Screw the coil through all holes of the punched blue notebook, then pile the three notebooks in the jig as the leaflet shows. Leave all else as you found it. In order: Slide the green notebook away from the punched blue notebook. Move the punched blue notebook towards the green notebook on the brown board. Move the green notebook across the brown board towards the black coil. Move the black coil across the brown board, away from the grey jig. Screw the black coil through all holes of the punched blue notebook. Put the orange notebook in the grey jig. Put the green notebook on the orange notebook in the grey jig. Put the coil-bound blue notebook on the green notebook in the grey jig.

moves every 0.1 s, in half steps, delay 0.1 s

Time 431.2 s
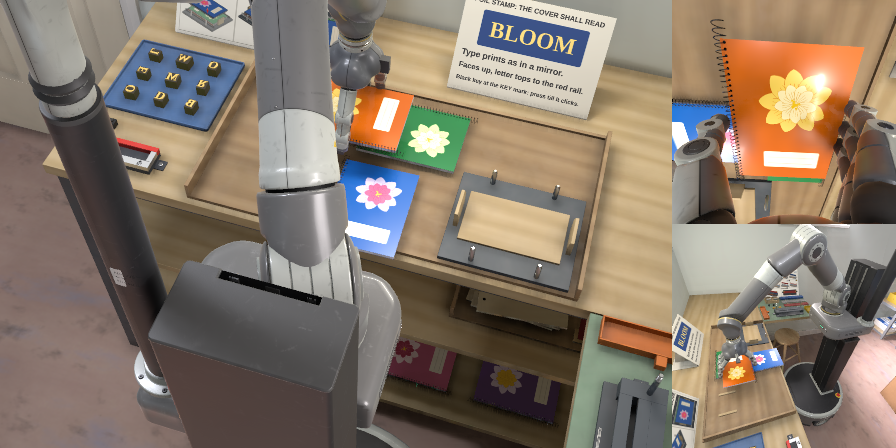C554 R508803533499600501529499596150t500412677i530586679m500586678r470586679e482667466

R581500434
R581498434
R582498435498502499500
R582500435
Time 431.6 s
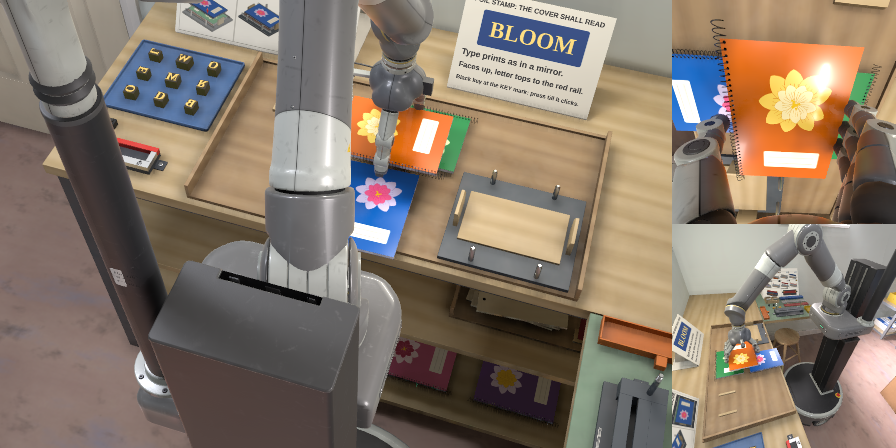C554 R526803519499600501530500596150t500412677i530586679m500586678r470586679e493661461

R579498435
R581498434497500500500
R582498435497502500500
R582500435
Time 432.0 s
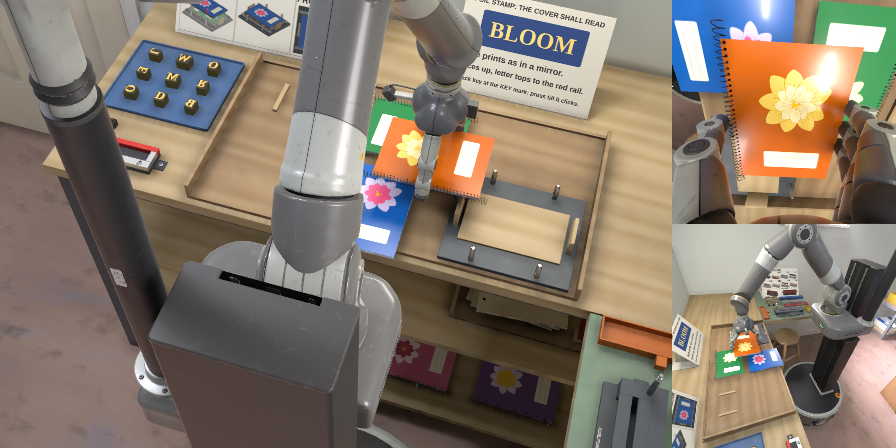C554 R544803504499600500530500595150t500412677i530586679m500586679r470586679e504658456

R581500434
R581500434
R582500435
R579502435497502500500e545502482
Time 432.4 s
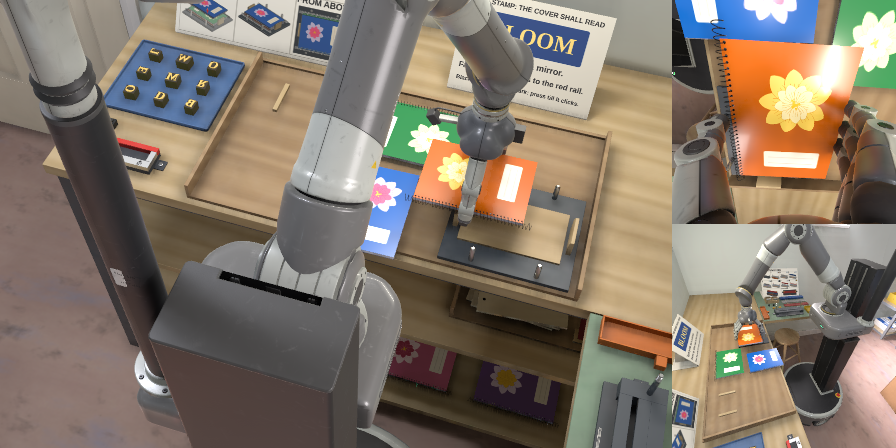C554 R562803490499600499531501595150t500412677i530586679m500586679r470586679e515657451

R573502440e540506485
R563506450500502500500e537508486
R540514468t500527506m500485504r500486504
R517520485
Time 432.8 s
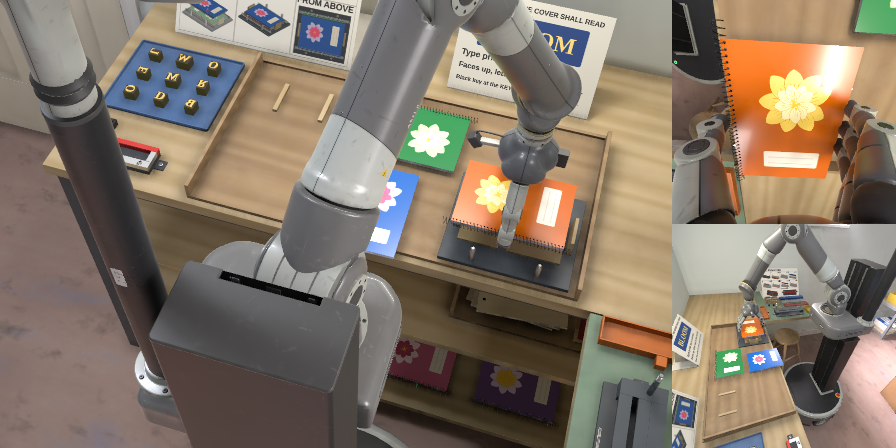C554 R577805478499600499532501595150t500412677i530586679m500586679r470586679e525658447

R502518497
R500514500
hold
hold
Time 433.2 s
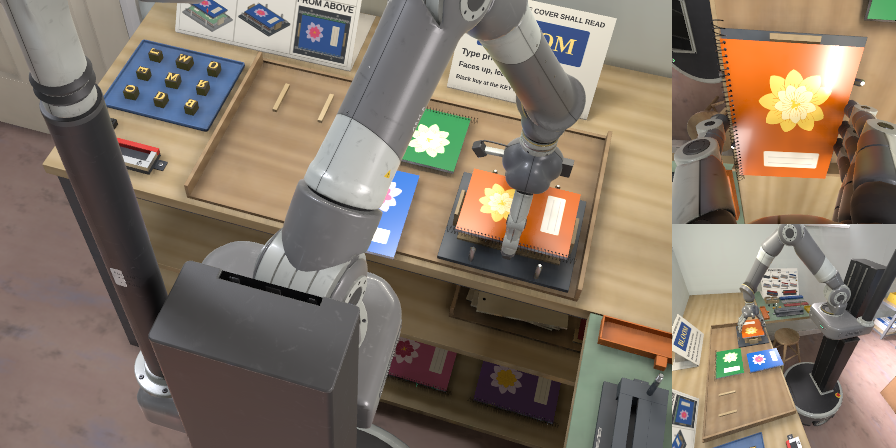C554 R578809477499600499532502595150t500412677i530586679m500586679r470586679e528660448

hold
hold
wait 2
R502498501
hold
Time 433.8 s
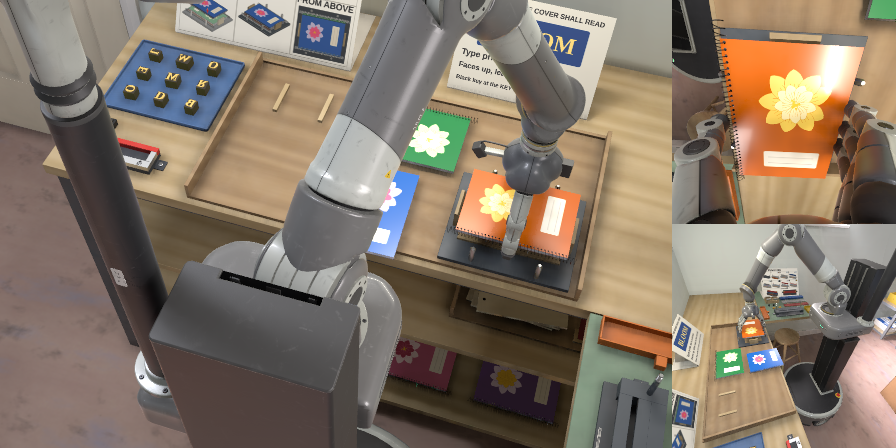C554 R578809477499600499532501595150t500412677i530586679m500586679r470586679e528660448

hold
hold
R498500499
R497504500
R497510500
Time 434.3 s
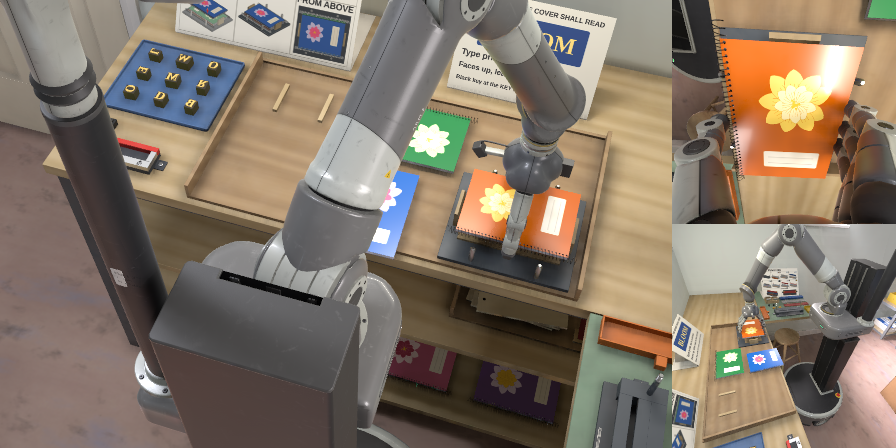C554 R579809477499600499532501595150t500412677i530586679m500586679r470586679e528660448

R497516500502500501500
R498520499
R501522498
R500524500
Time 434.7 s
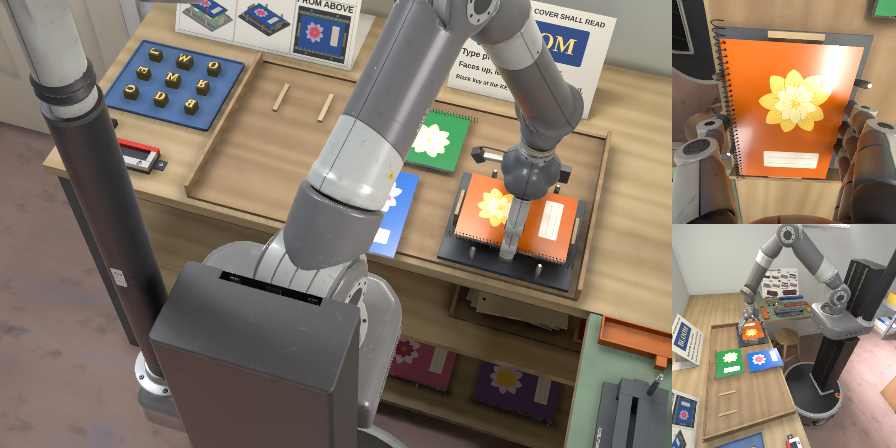C554 R578813477498600499532501595150t500412677i530586679m500586679r470586679e530662449

R499524502
R500522500
R500518497
R500512500
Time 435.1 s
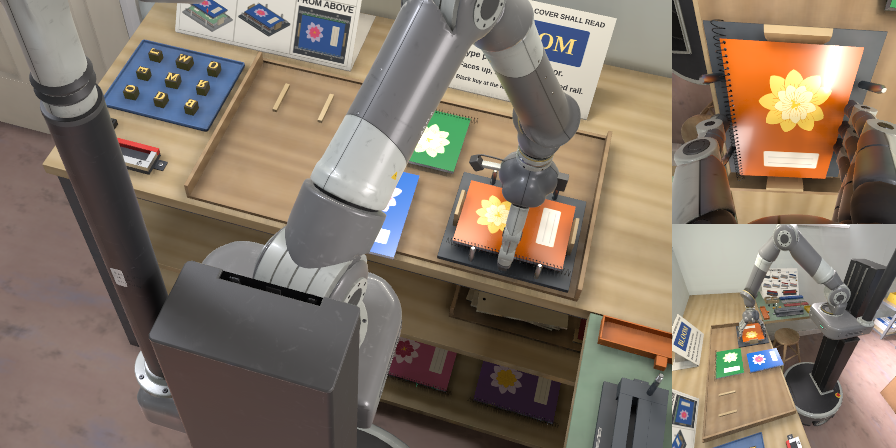C554 R578818477498600499532501595150t500412677i530586679m500586679r470586679e532666451

R500506500501498498500
hold
hold
Rt500526506m500484505
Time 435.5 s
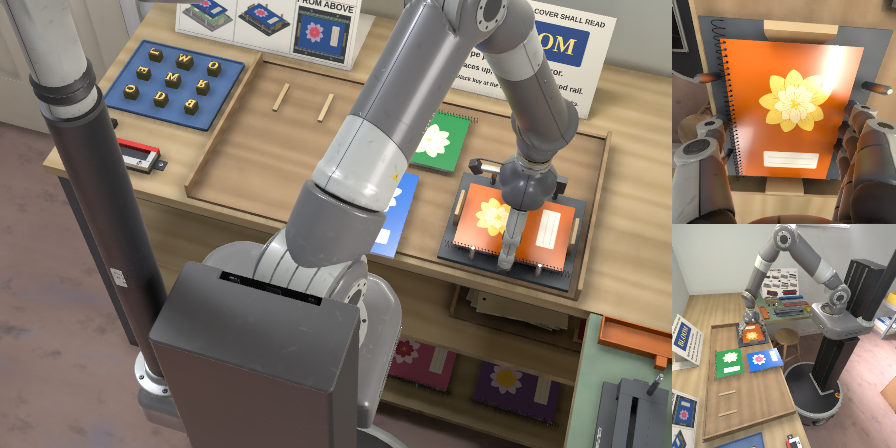C554 R578819477499600500531500595150t500412677i530586679m500586679r470586679e533666451

hold
R499502502t500520505i500491503m500488504r500489503
Rt500507502i500497501m500496501r500496501
Rt500499500i500501500m500501500r500501500
Rt500498500i500502500m500502500r500502500
Rt500497500i500504499m500504500r500504500
Rt500497500i500504499m500504499r500504499
Rt500495498i500507497m500507497r500507497
Rm500506497r500507497
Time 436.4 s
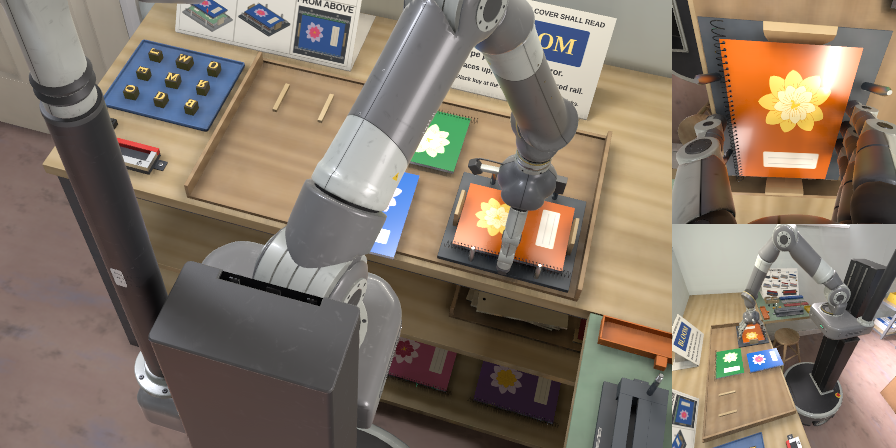C554 R578819477499600500531500595152t500408676i530590678m500590678r470590678e533667451

Ri500503498
Rm500501499r500501499
Rr500499500
Rt500499499
hold
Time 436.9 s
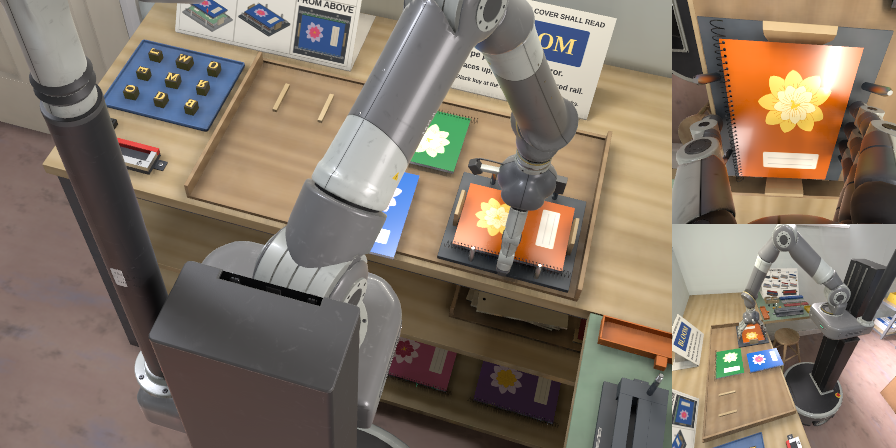C554 R578820477499600500531500595152t500404674i530594676m500594676r470595676e533667451

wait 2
R500496500
R500492500
R498484499
R498472499
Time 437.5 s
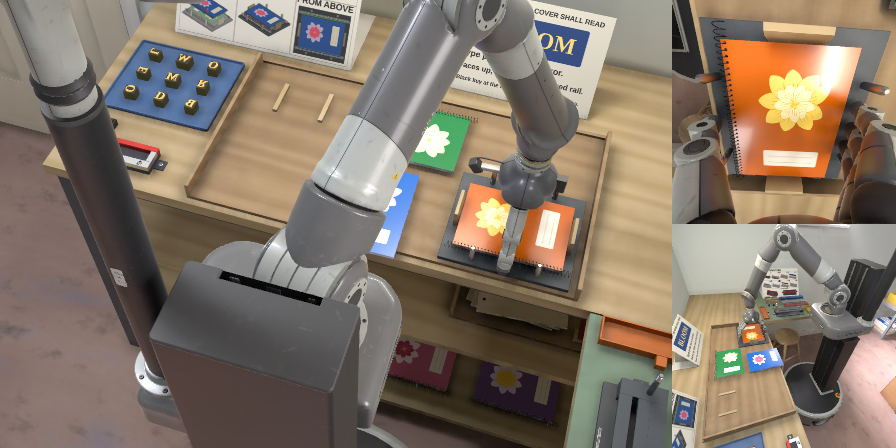C554 R578818477499600500531500595152t500404673i530594676m500595676r470595676e533666451

R500454500
R501440498
R501432498
R500432500
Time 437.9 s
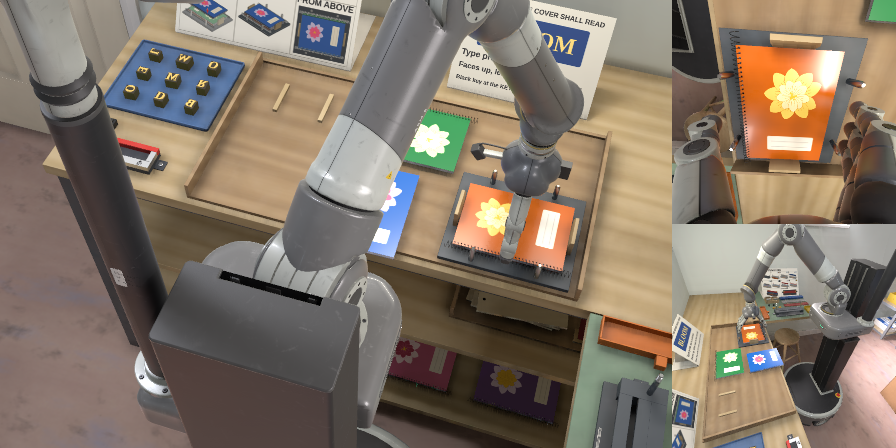C554 R578807477499600500531500595152t500404673i530594676m500595676r470595676e529660447

R499446502
R500466500
R502486501
R502496501
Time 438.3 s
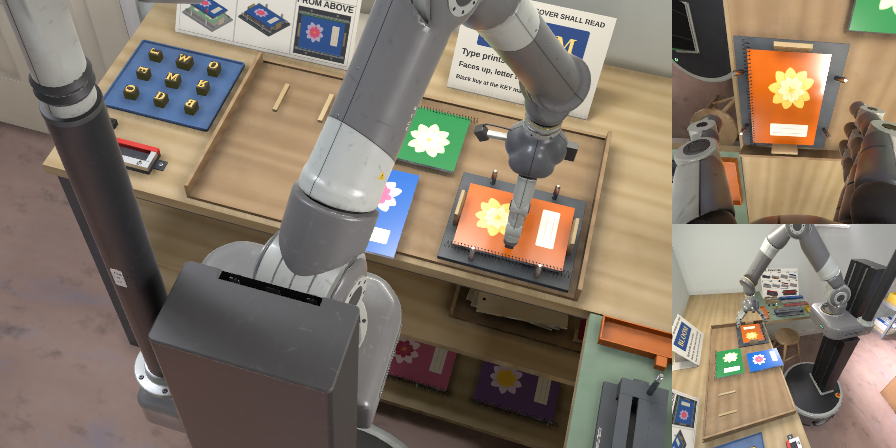C554 R578797477499600500531500595152t500404673i530594676m500595676r470595676e524654442

hold
hold
R493492509502500497500
R484482520509500492500
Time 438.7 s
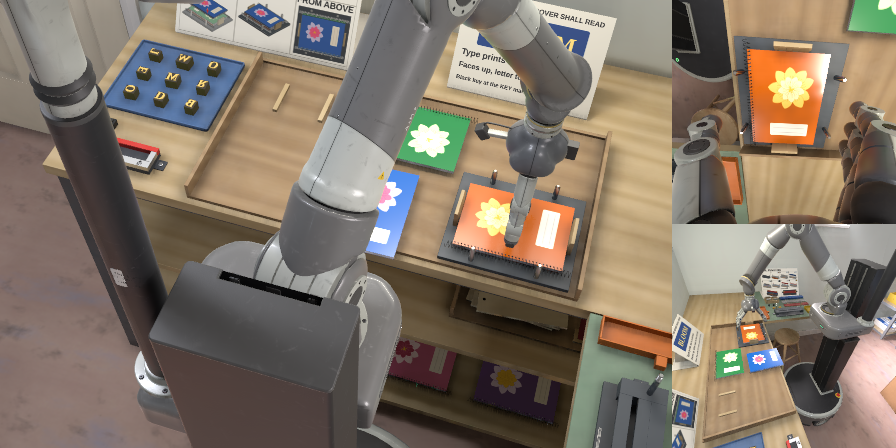C554 R578797477499600500531500595152t500404673i530594676m500595676r470595676e524654442

R470472535518500486500
R463466547525500481500
R457470558528500481500
R451478565528500484500
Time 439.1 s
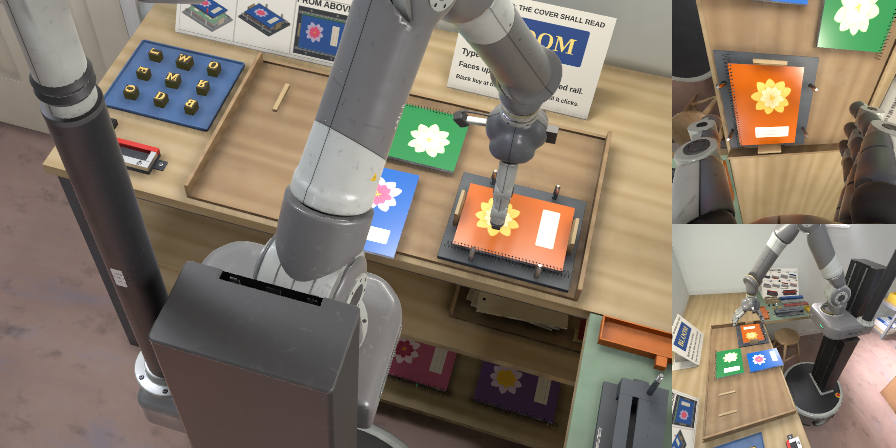C554 R571791486510598515531483594152t500403673i530594676m500595676r470595676e517647437

R447488573526500487500
R446494577523500490500
R444498580515500497500
R444500583508498503500
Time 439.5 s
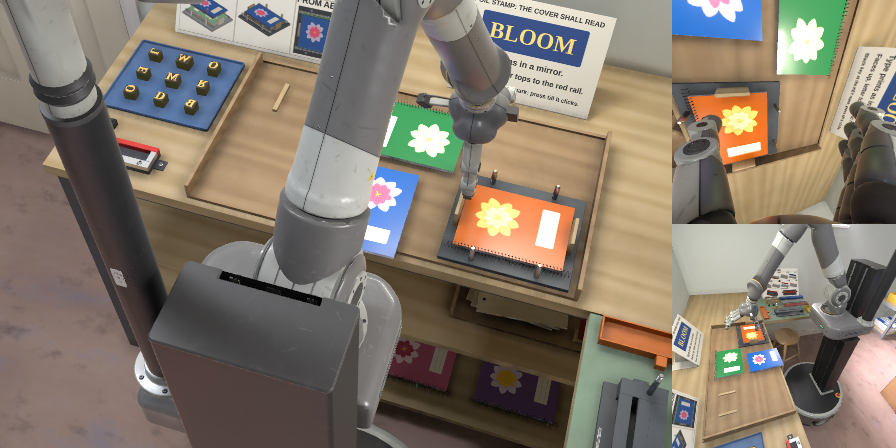C554 R560788503519593532529464589152t500403673i530594676m500595676r470595676e512644434

R444502586498498509500
R446504585488500511500
R448510581480500512500
R453520575474500513500
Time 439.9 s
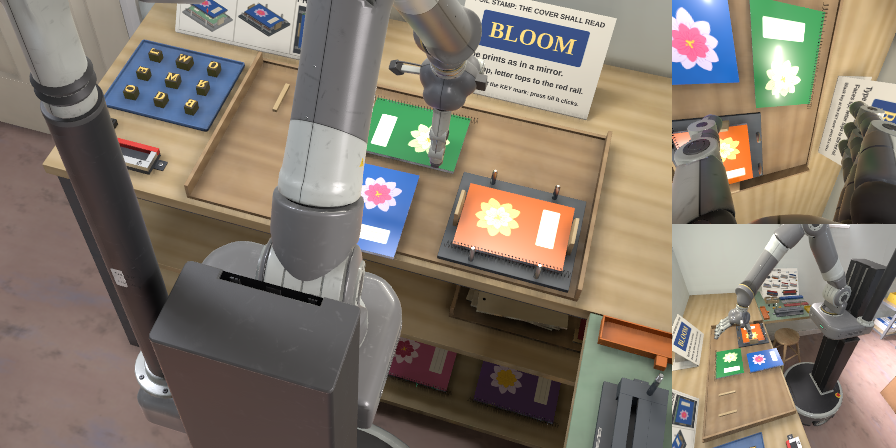C554 R547789521512595528531470590152t500403673i530594676m500595676r470595676e503649445

R458538569472498513500
R463550563472500513500
R471546549477500510500
R480532532485500506500
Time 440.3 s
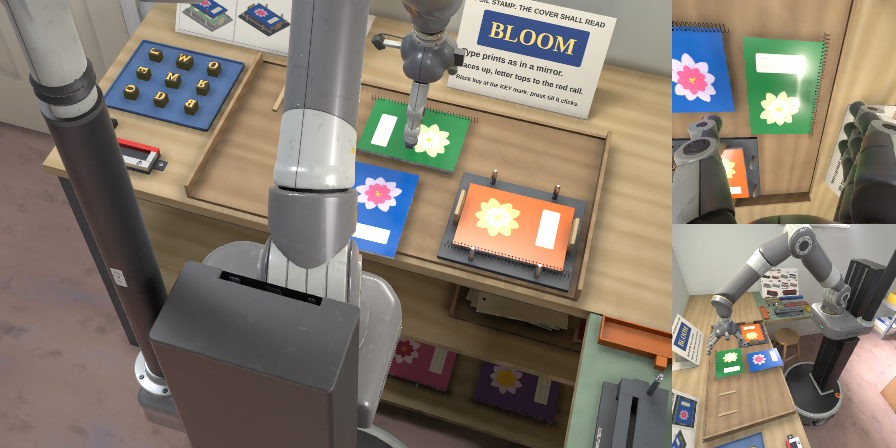C554 R538798536503600506532493594152t500403673i530594676m500595676r470595676e497664463

R489516514495500503500
hold
hold
hold
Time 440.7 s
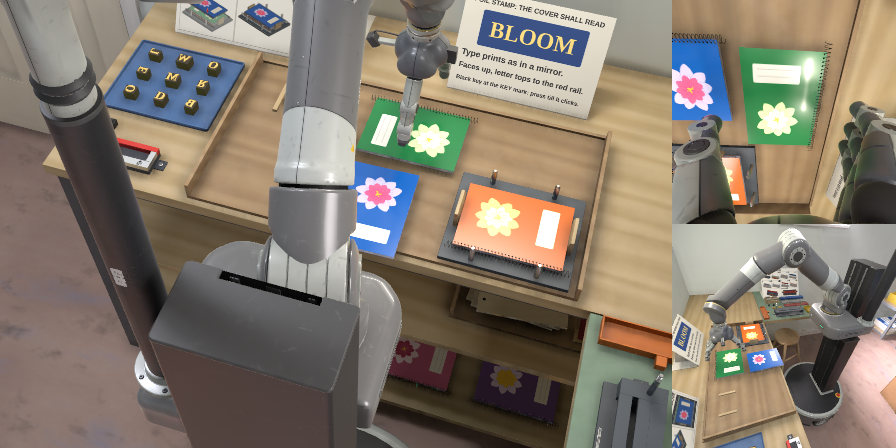C554 R536801538501600502532498595152t500403673i530594676m500595676r470595676e497672469

hold
R500512500t500503502i500497502m500497502r500497502
R500526500i500499500m500499500r500499500
R500546500t500511505i500495502m500496502r500495502
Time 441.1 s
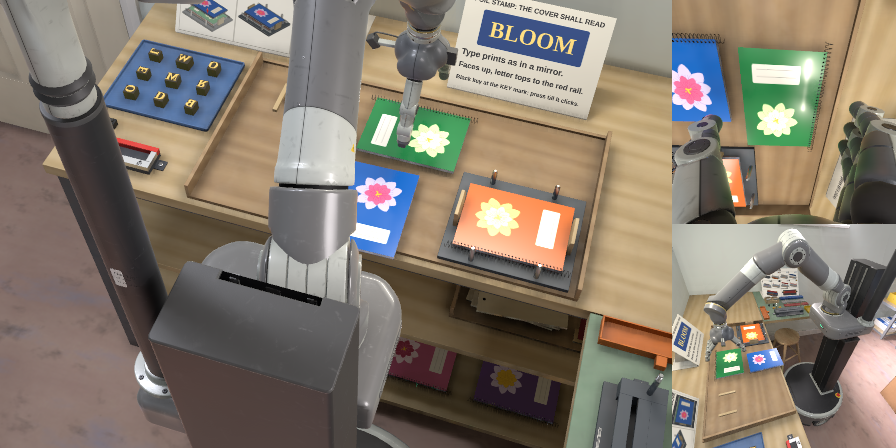C554 R536803538501600502532498595152t500404674i530593676m500594676r470594676e497672469

R502558501t500503501i500499500m500499500r500498500
R501558498t500508503i500496502m500496502r500495502
R500546500500500500500t500496498i500501500m500500501r500501500
R500532500r500501500
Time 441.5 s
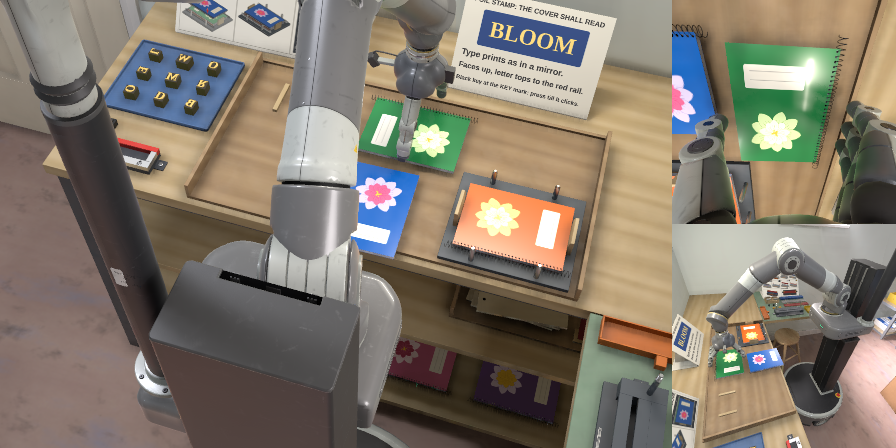C554 R536814539501600501532499595152t500411677i530590678m500591677r470590678e499679473

R500524500t500495498m500501500
R500522500
R501520498
R500514500
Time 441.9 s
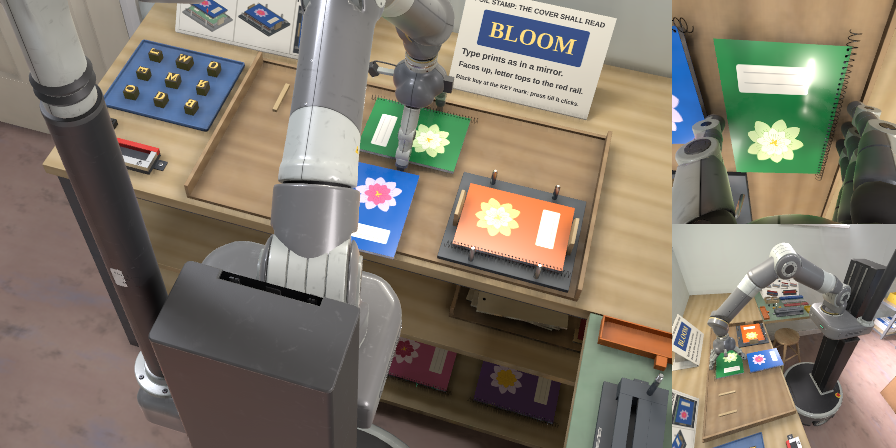C554 R536820538501600501532499595152t500407675i530591677m500591678r470591677e500683475

R500508500
R498504499
hold
hold
hold
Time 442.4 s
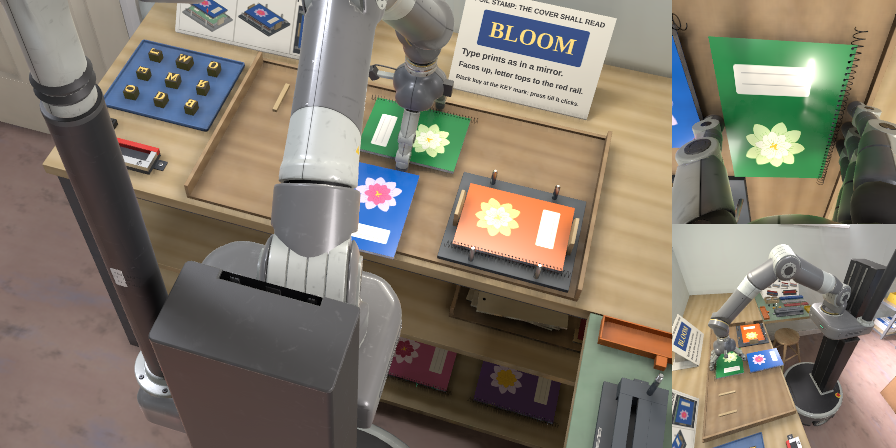C554 R536822538501600501532499595152t500406675i530591677m500591678r470591677e500684476

hold
R500498500t500507501i500493501m500494501r500493501
R500494500
Rm500495500
Rt500501500i500499500m500501499r500499500
Rt500511504i500495502m500497501r500495502
Rt500522507i500490504m500491504r500489504
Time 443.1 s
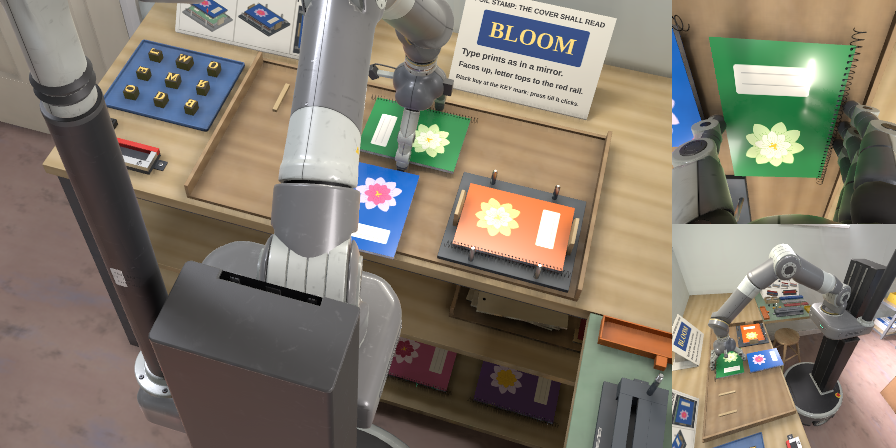C554 R536821538501600501532499595152t500410675i530586678m500587678r470586678e500684476

Rt500530508i500485505m500486505r500485505
Rm500486504r500484504
Rt500528506i500484504m500486504
hold
Rr500484504
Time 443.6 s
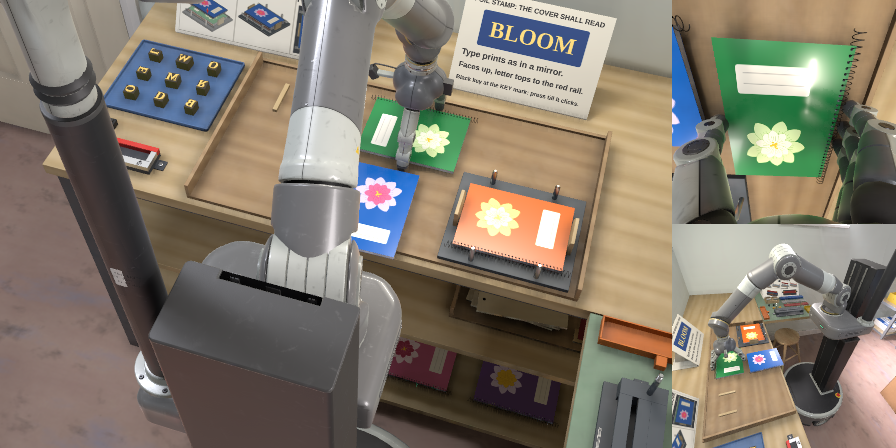C554 R536821538501600501532499595150t500412677i530586679m500586679r470586678e500684476

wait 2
R500498500
R500492500
R500482500
R500472500
R500460500
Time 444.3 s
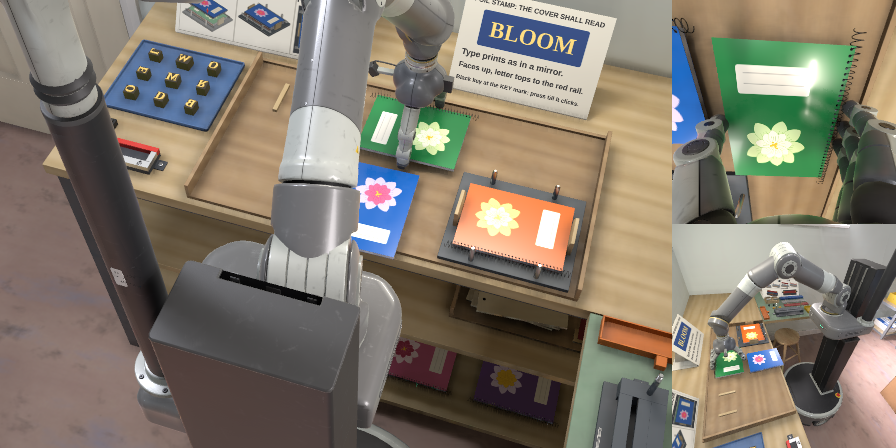C554 R536819539501600501532498595150t500412677i530586679m500586679r470586678e500682475

R500452500
R500456500
R501470498
R503486500
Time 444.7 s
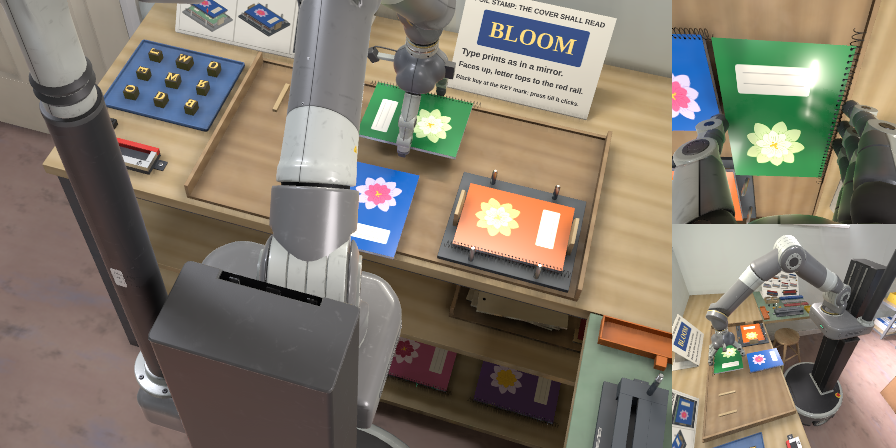C554 R536809539501600502532498595150t500412677i530586679m500586679r470586678e499677472

hold
hold
hold
R507492488
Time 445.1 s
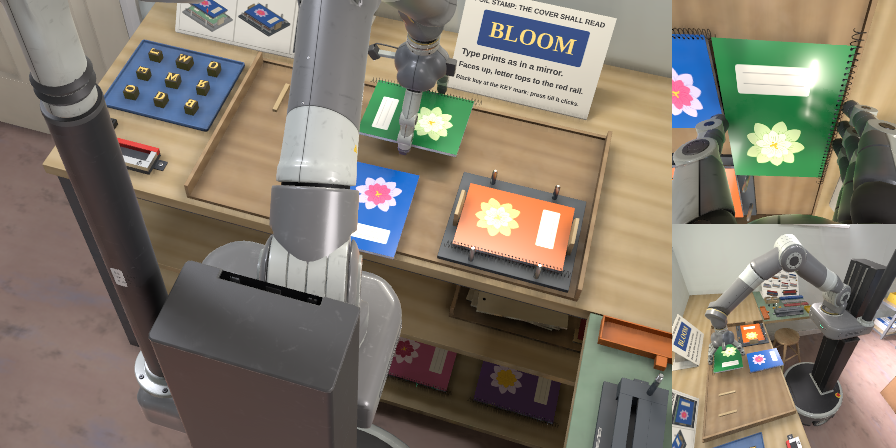C554 R536809539501600501532498595150t500412677i530586679m500586679r470586678e499676471

R517484475
R533478455
R546476439
R553480430
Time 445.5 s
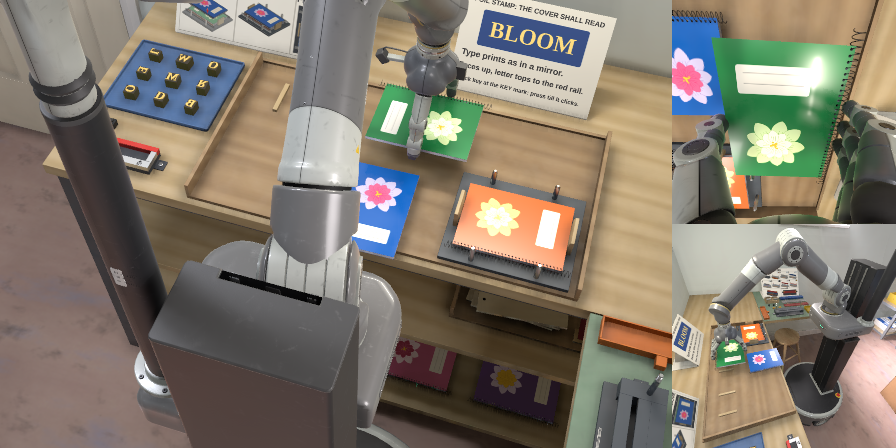C554 R542805531501600502532498595150t500412677i530586679m500586679r470586678e501672468

R556486427499500502500
R555494424
R555498424
R557500425
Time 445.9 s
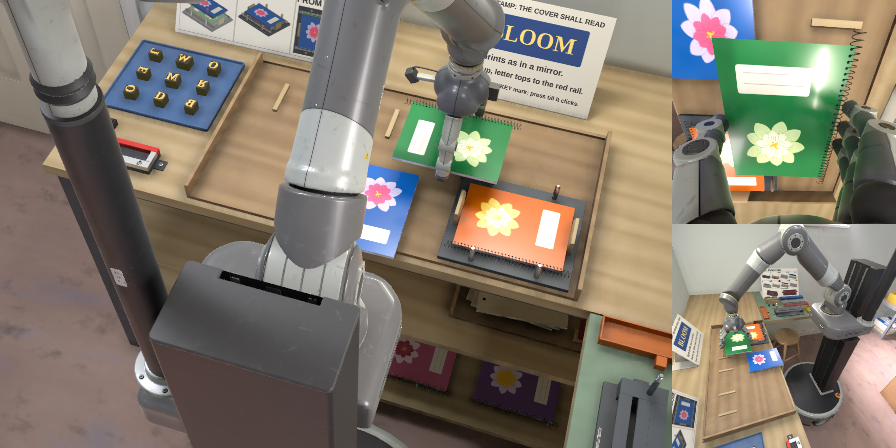C554 R554803515500600502532498595150t500412677i530586679m500586679r470586678e508664461

R557500425
R557498425
R555498424
R555500424
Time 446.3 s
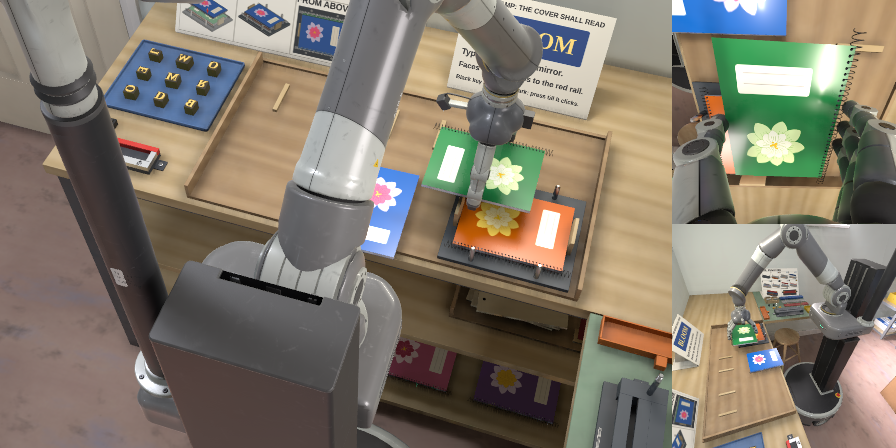C554 R567803498500600502532499595150t500412677i530586679m500586679r470586678e517660454

R553502427
R548504436
R538508449
R522514469497502500500m500488503r500483504
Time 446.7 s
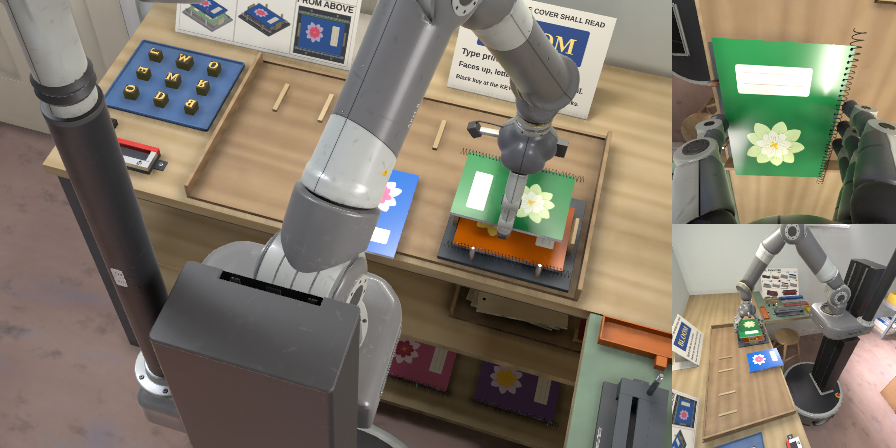C554 R578804483500600502532499595150t500412677i530586679m500586679r470586678e525658448

R509520489
R503518500
R500512500
R500504500501500498500
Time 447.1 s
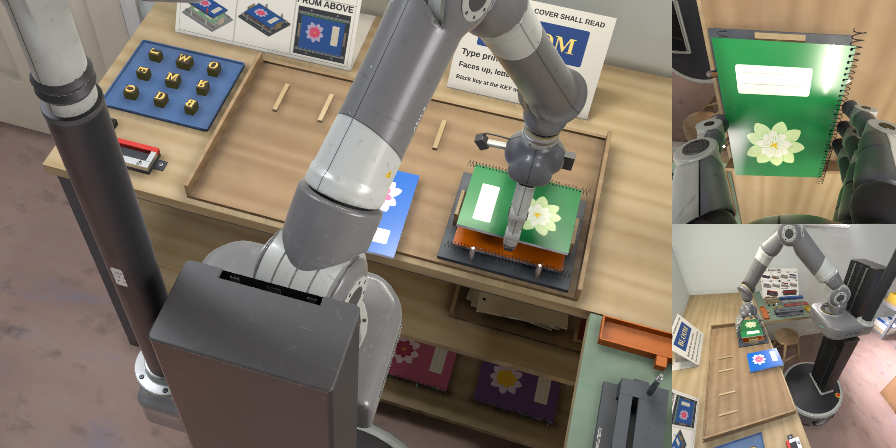C554 R580808481500600500533500594150t500412677i530586679m500586679r470586678e528661448

hold
hold
hold
R500500500499498502500
R500504500495498503500
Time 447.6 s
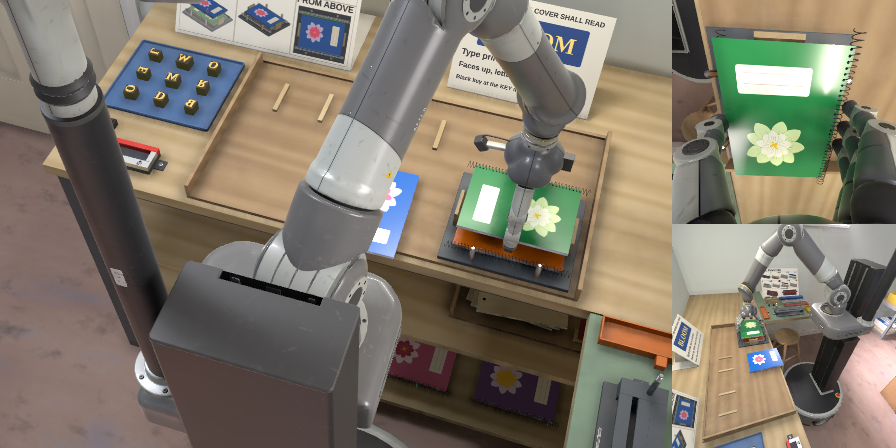C554 R580808481500600501533499594150t500412677i530586679m500586679r470586678e529661448

R499510502492500504500
R499516502492500504500
R500520500
R500522500e503516515
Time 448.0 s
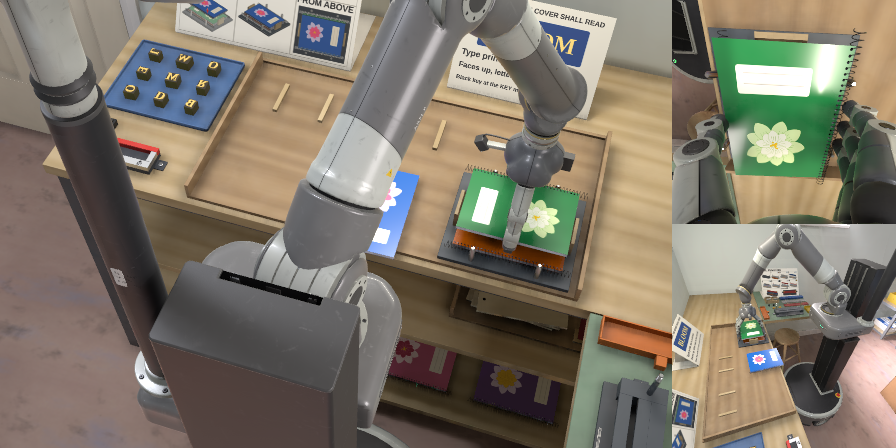C554 R580811481497600496532505595150t500412677i530586679m500586679r470586678e529664451

R500520500
R499518502
R500514500
R501506498
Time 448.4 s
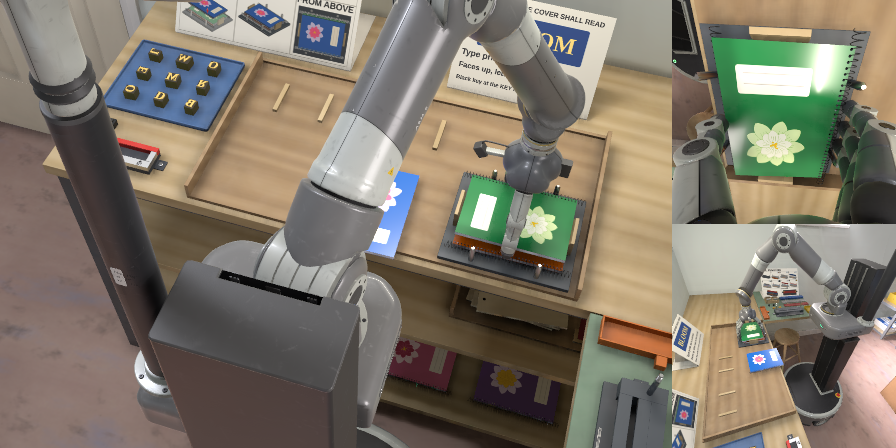C554 R580815481497600495532505595150t500412677i530586679m500586679r470586678e530667454

hold
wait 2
R500500500t500514504i500492502m500494502r500491503
Rt500501500i500500501m500500501r500500501
Rt500499500i500502500m500502500r500502500
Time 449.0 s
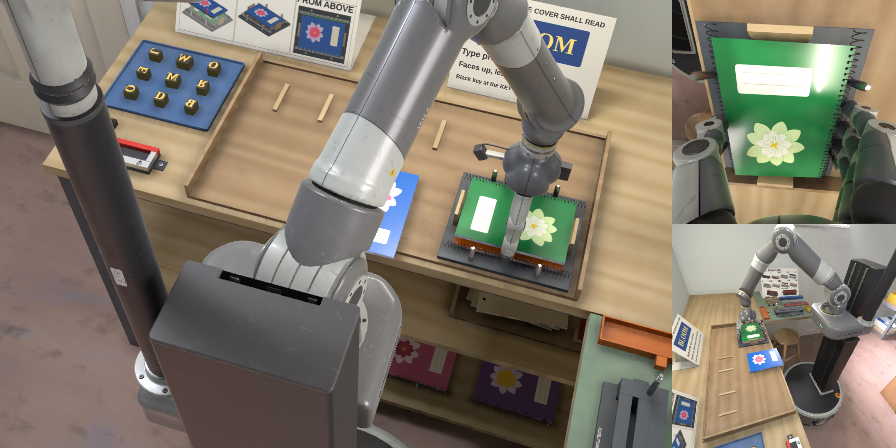C554 R580816481497600495532505595151t500412676i530586679m500586679r470586678e531668454

Rt500497500i500503500m500502500r500502500
Rt500496500i500503499m500503499r500503500
Rt500494498i500505498m500505498r500506498
Rt500495498i500505498m500505498
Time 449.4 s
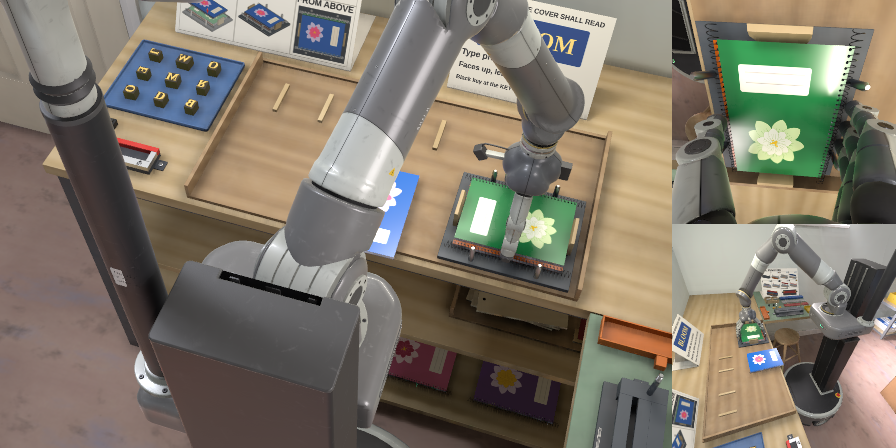C554 R580816481497600496532505595152t500408676i530590678m500589678r470590678e531668454

Rm500504498
Ri500502499
hold
Rt500499499
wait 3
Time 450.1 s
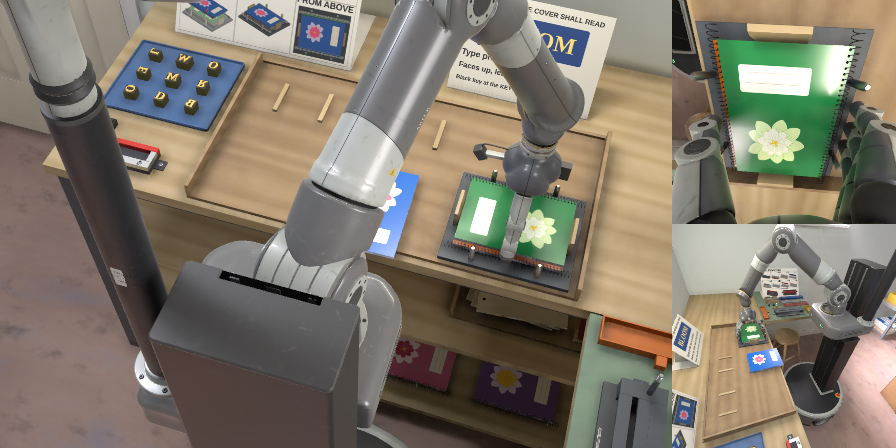C554 R580816481497600496532505595152t500404674i530594676m500594676r470594676e531668454

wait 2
R500498500
R500496500
R500488500
R500478500
R500464500
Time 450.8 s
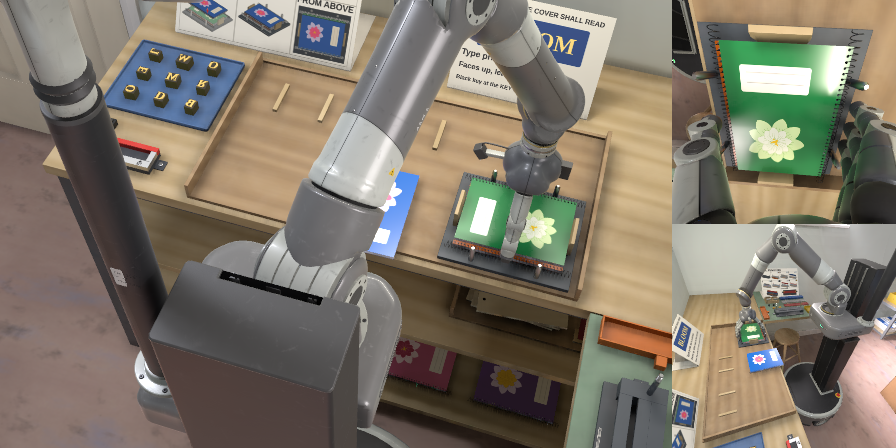C554 R580815481497600495532505595152t500403673i530594676m500594676r470594676e530667454

R500448500
R499436502
R500430500
R501438498
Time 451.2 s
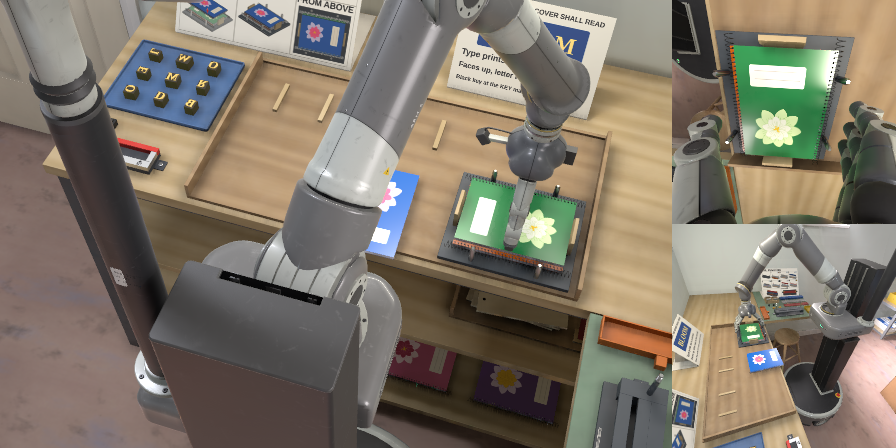C554 R580804481497600496532505595152t500403673i530594676m500594676r470594676e526661450

R500456500
R500476500
hold
R500500500
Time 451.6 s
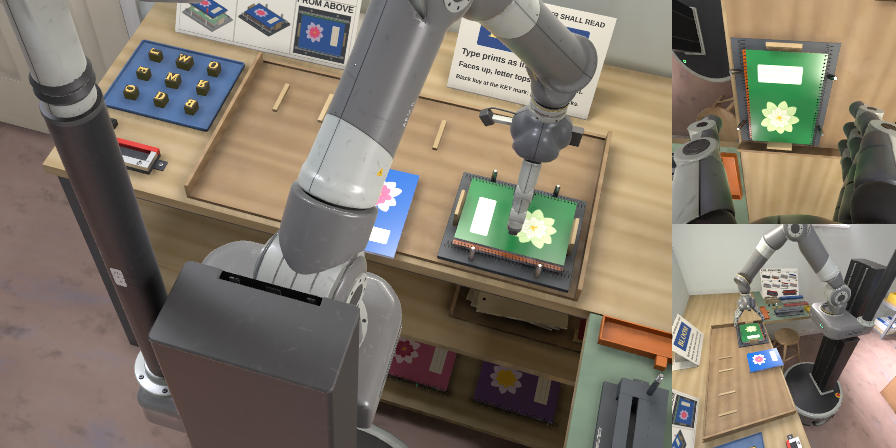C554 R580794481497600496532505595152t500403673i530594676m500594676r470594676e523655445

hold
hold
hold
R500496500
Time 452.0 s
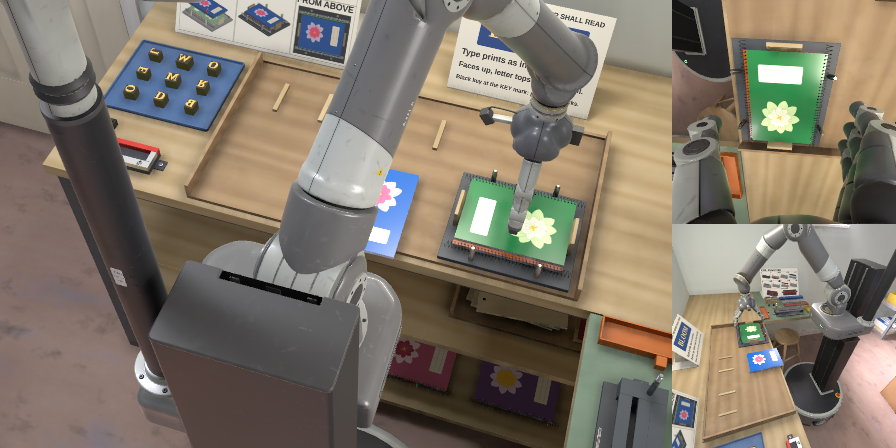C554 R580794481497600496532505595152t500403673i530594676m500594676r470594676e523655446

R500488500e498488503
R500474500e498476503
R500464500e499464502
R500454500e498458499
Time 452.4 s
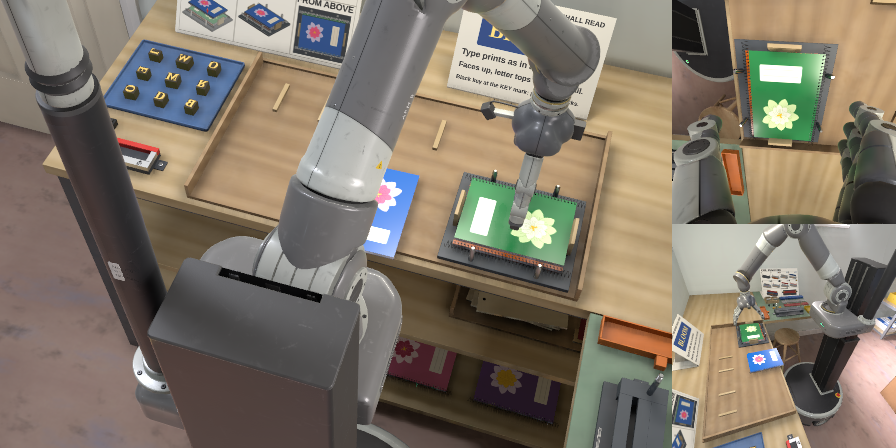C554 R580790481497600496532505595152t500403673i530594676m500594676r470594676e522653446

R498446499e497452495
R498452499e497456498
R500460500e500460500
R502462501e502462501
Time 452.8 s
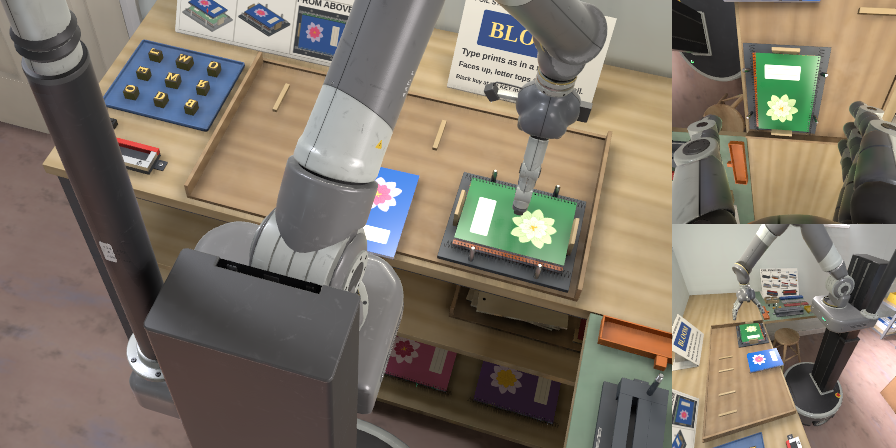C554 R580779481497600496532505595152t500403673i530594676m500594676r470594676e522643445

R500460500e502460501
R498460499e502460501
R500460500e502460501
R500460500e502460501
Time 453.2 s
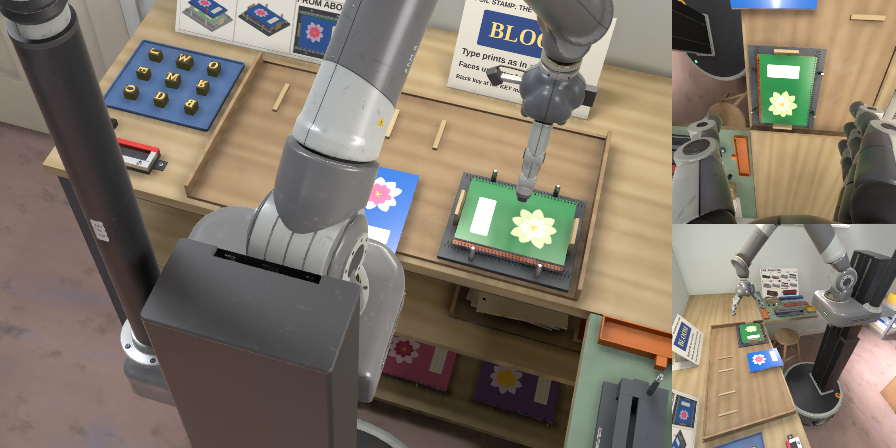C554 R580770481497600496532505595152t500403673i530594676m500594676r470594676e522634445

R500460500e500460500
R500460500e500460500
R500460500e500460500
R500464500e500462503
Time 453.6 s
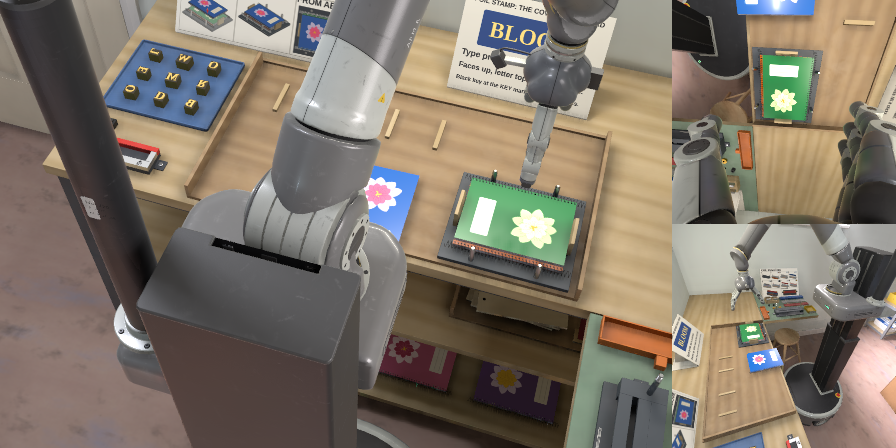C554 R580761481497600496532505595152t500403673i530594676m500594676r470594676e522625445

R500474500e505468507
R500486500e505480504
hold
hold
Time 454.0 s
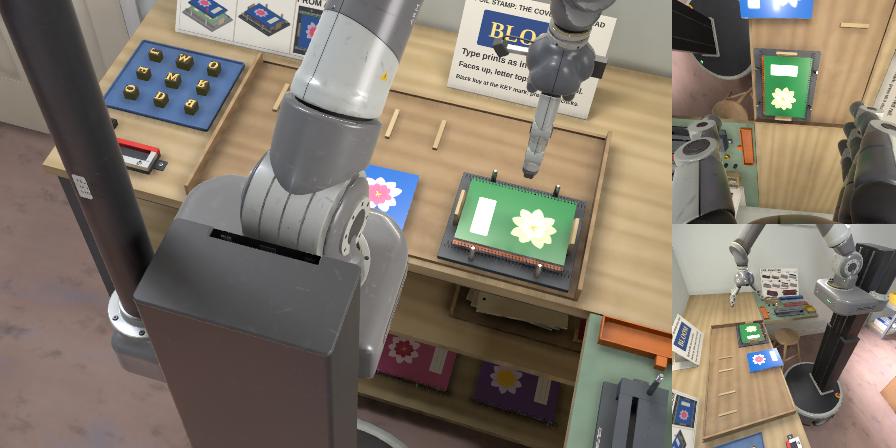C554 R580757481497600495532505595152t500403673i530594676m500594676r470594676e522618446

hold
hold
R497500500500498500500
R486508502504490495500
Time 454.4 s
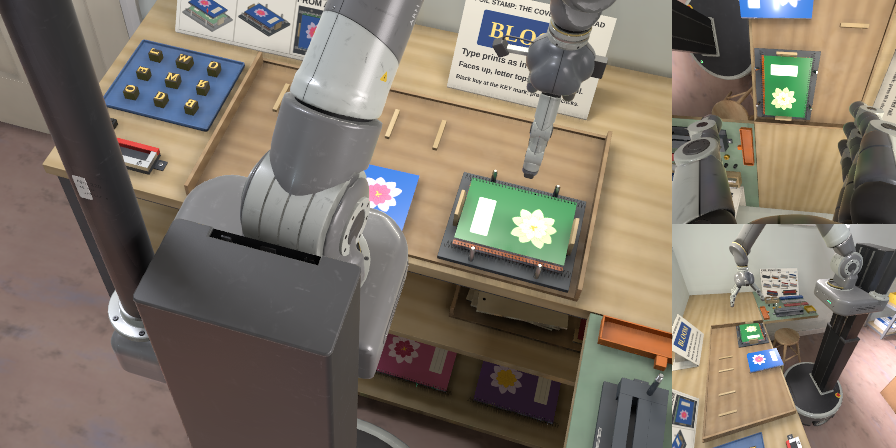C554 R580756481497600496532505595152t500403673i530594676m500594676r470594676e522618446

R470518502510482490500
R451530504518470484500e479476481
R435538507523458480500e484474472
R425544507523452477500e502480468
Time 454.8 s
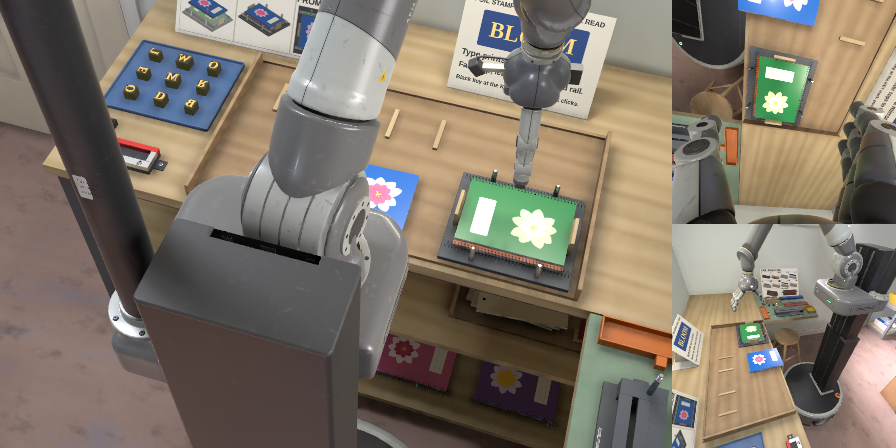C554 R572762482506600506514494599152t500403673i530594676m500594676r470594676e520615443

R424548506521450476500
R423550507517450478500
R419550509513448480500
R413552513508446483500
